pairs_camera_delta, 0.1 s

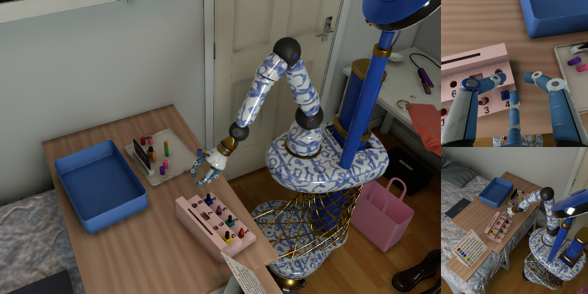R -80 126 1576, -59 73 34, 0 -43 90, 34, tips 0 -25 147, 22 13 147, -21 12 146. Base. Camera 1326, 2 -72 -69

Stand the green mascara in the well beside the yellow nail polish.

position x=-23 y=-33 z=+34 rotation rx=-0.7 ry=+0.1 rz=+1.3 thumb thumb_x=+0 thumb_y=+0 thumb_z=+0 index index_x=+0 index_y=+0 index_z=+0 middle middle_x=+0 middle_y=+0 middle_z=+0 | base forward=+0 left=+0 turn_left=+0.0
